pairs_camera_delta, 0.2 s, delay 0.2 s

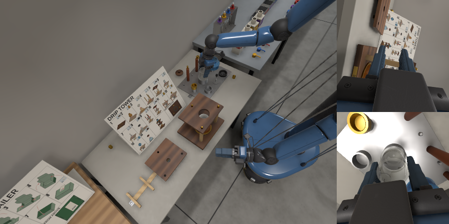R 222 -253 1156, -4 55 84, -35 -79 50, 54. L 241 196 882, -95 -1 30, -25 -49 -83, 30. Base. Camera 988, -12 -49 -86

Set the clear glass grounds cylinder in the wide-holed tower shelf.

R: position x=-2 y=-8 z=-14 grip=-7 | L: position x=+0 y=+0 z=+0 | base forward=+0 left=+0 turn_left=+0.0
